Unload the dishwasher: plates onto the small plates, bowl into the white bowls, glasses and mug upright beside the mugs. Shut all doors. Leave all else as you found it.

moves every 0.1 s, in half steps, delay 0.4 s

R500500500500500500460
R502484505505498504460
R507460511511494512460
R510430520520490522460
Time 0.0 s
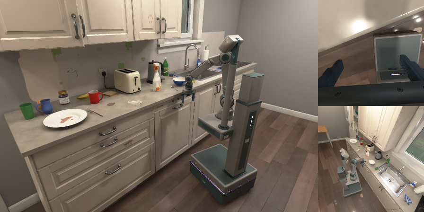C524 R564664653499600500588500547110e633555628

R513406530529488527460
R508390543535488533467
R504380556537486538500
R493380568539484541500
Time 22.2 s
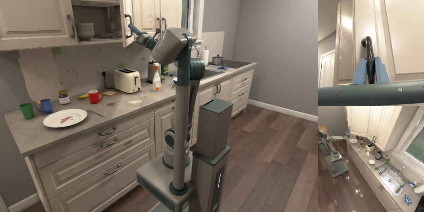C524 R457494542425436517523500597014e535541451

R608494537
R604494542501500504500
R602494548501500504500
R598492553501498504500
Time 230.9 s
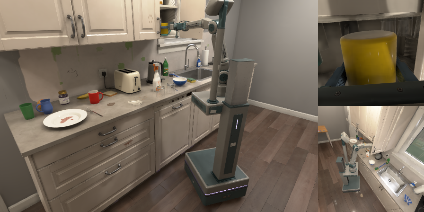C524 R500499723407502536464502407078e603500629

R421502508502494501500
R422500511499494502500
R423502509499494502500
R434506507
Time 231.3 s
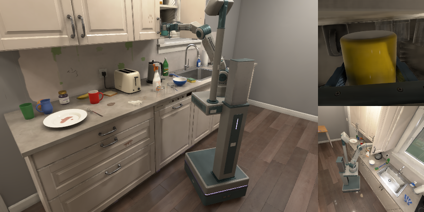C524 R482501729403503524476502403078e584510640

R451508506502496501500
R471510503
R486514504
hold
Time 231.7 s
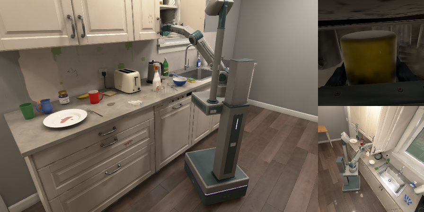C524 R463502731402503519481502402078e570524652

R499502497
hold
R500504500498500499513
hold
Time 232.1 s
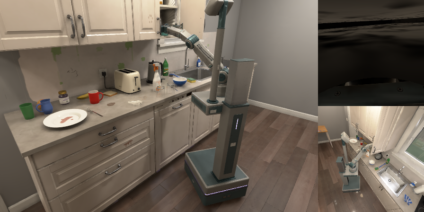C524 R457505732402502518482503402078e568528655

hold
hold
hold
hold
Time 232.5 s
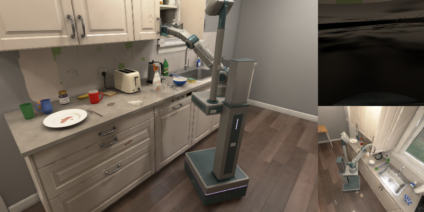C524 R457505732402502518482502402091e568528655

R532494494
R566490487
R594484480
R600486482500504500500
R606486488500510500500
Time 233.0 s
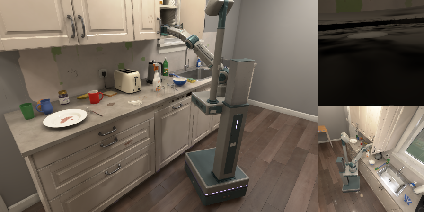C524 R457506732402503518482502402091e568528655

R615480487501518498500
R624480480501526498500
R624488473500534500500
R621498468500538500500
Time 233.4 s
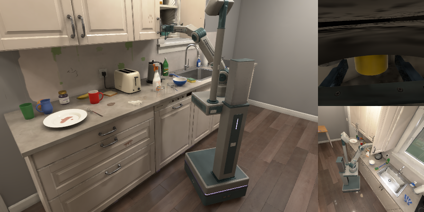C524 R476503728402502520480502402091e578515644

R618502465498538499500
R601512459486530504500
R579524449471520509500
R551546433453510513500
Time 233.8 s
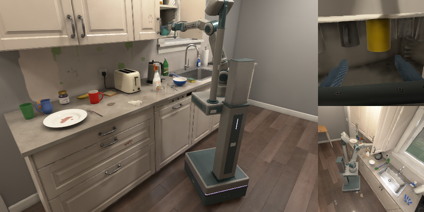C524 R504499723409501542458503409091e608499627

R531562418439506517519
R511576413431504522500
R497586416429504526500
R483592420432504531500
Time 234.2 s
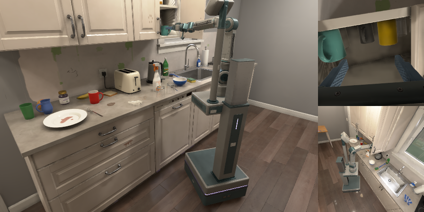C524 R522504713417506556444483419091e636496622

R475594419432504536500
R469598419434504538500
R463600417435504541500e475496493
R462600419437504542500
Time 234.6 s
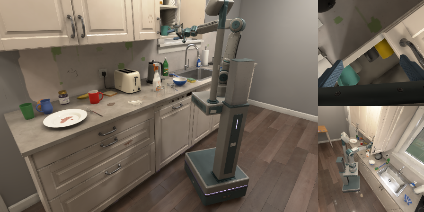C524 R523518698417517552448443436110e643497617

R461600419438506544500
R464598422438508544500
R465594424438512544500
R469592426441516543500
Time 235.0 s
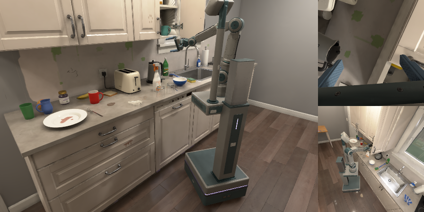C524 R515541679413516546472406479110e637496612

R472590422441520543500
R474590417442522544500
R478590412444526544500
R486588406445528542500
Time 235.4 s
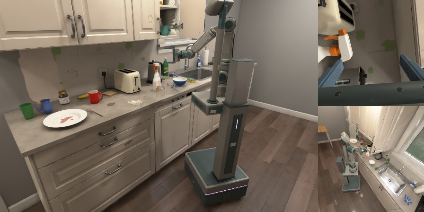C524 R509559664412509547500402519110e626496616

R494586403442526539500
R504584402439526536500
R511586407436526531500
R517590421438526527500
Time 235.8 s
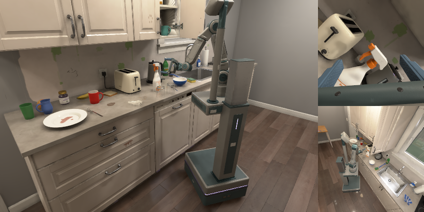C524 R504578647419505558534423554110e602500621

R519594439442528522500
R518594462450528515500
R514590477459526509500
R511574493470520507500
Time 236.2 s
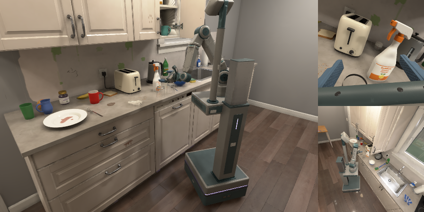C524 R505596626429515568560463571110e579509617

R507556498477514505500
R504532501488508504500
hold
hold
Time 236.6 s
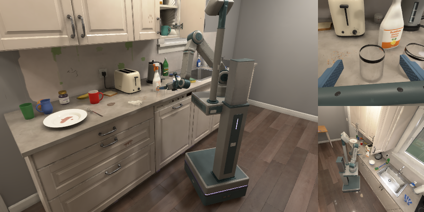C524 R509617619441534573577495564110e564521614

R500498500
R499502502
R492510510509500505500
R483520517519500513500
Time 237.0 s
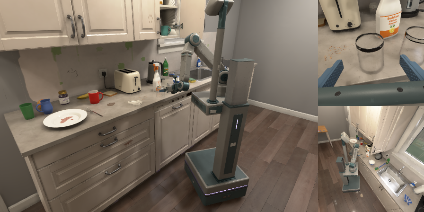C524 R509621619443537574579500561110e561523615

R476532526527498520500
R475536529530498523500
R474534533528498523500e445582468
R474528533523500519500e461566465
R472522537516500514500e476546471
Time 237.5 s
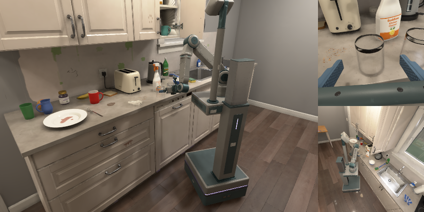C524 R507624621441527576579499561110e554531612

R469516540510500508500e484530490
R468512544e490518511
R470510543
R482506528
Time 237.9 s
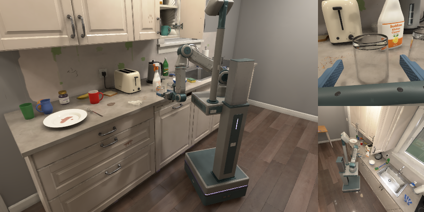C524 R502631627439506579579500561110e546543607

R492500510
hold
hold
R500500500500500500460
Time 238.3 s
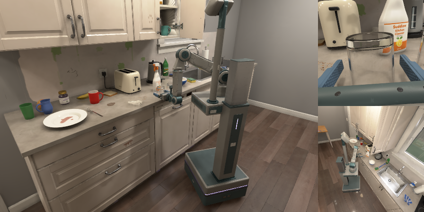C524 R495633636439500579579500561110e544548607

R500500500500500500460
R503500499500500500460
R501500498500500500460
R500500500500500500490
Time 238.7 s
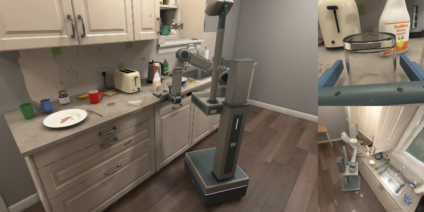C524 R494634637439500579579500561110e543548608

R500500500500500500490
R500500500500500500490
hold
hold
hold
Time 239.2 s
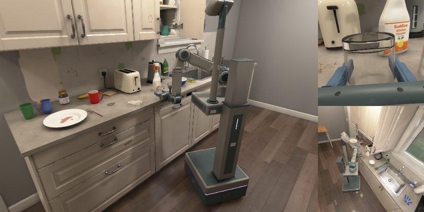C524 R494634637439500579579500561075e543548608

hold
R504470495
R508440490498500499500
R513418488491496501500
R517420489482492502500
R517432500467492510500
R518444510454494518500
R517440531450500535500
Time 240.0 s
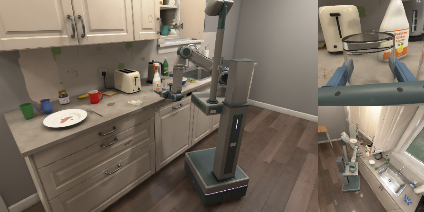C524 R495626636438501579579500562075e546543608

R518428546454504552500
R526418558457508561500
R535412563459506564500
R542406568461506565500
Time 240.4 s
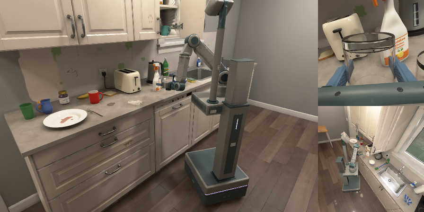C524 R498612636433515573574524563075e561524614

R546404569462508565500
R545406566461508565500
R543408566461508565500
R543404570459506564500
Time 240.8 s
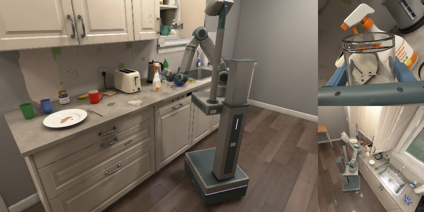C524 R504595649431509572556570545075e576512622

R543402572457506563500
R546400575456506561500
R545398577456506559500
R544396579455506556500
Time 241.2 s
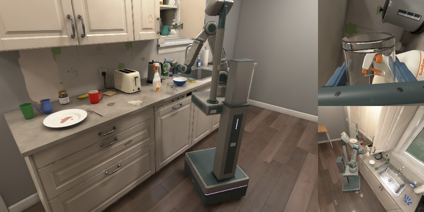C524 R513576663434498575518597518075e595502625

R540394580453506556500
R534390578453504556500
R529390576455502556500
R521388573454502558500
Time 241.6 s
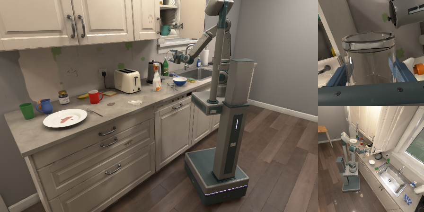C524 R522555679438496578475596486075e618497619

R514386570454502558500
R504388567455500556500
R496392560460500554500
R490404552466500548500
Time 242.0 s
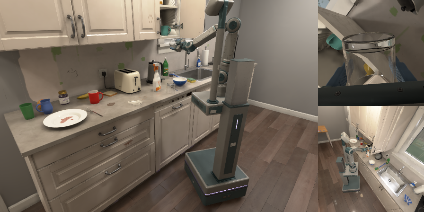C524 R529532695441499580441569458075e634496611

R488418540474500539500
R489438530481500531500
R491454520486498523500
R494474511492498512500
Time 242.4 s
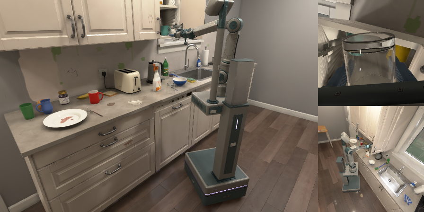C524 R529507709441501580421520442075e635497611

hold
hold
hold
R500500500
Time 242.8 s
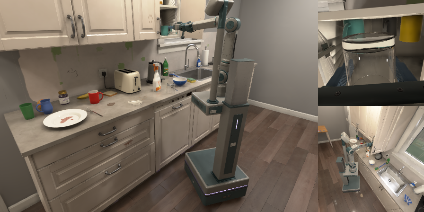C524 R527497714440500580420500440075e632496613

hold
R500500500
R500502500
hold
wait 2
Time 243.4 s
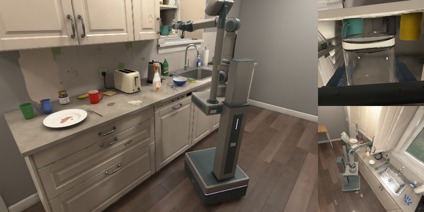C524 R527497714440500580420500440075e632496613

R478500520
R455504539
R439508555501502498500
R438506557
R439504553
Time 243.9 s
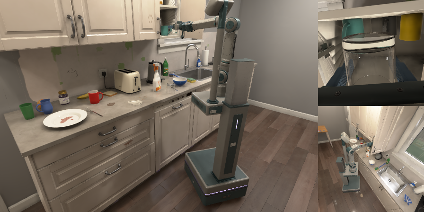C524 R527498714440500580420500440075e632496613

R439504553
R437506554501500498500
R439504555
R439504553
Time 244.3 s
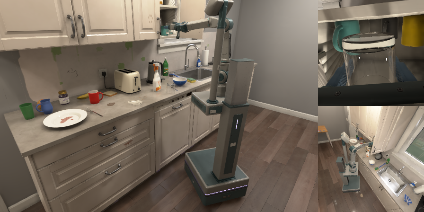C524 R516499724440501580420501440075e620497622

R439506555e431528546
R439506555501500498500
R438504550
R449506544
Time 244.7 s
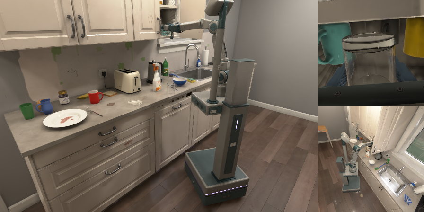C524 R503500735441501580420501441075e607500633

R462508536
R478510522
R490512511
R497508503
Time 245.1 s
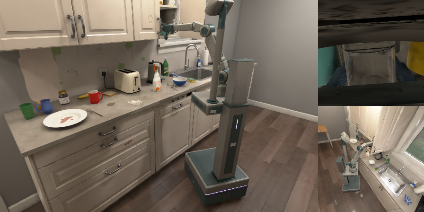C524 R488502748441502580420502441075e590509646

hold
hold
R502502501500500500516
hold
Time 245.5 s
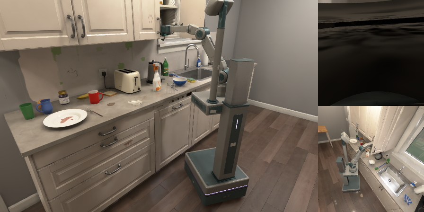C524 R484505752441501580420502441075e586512649

hold
hold
hold
hold
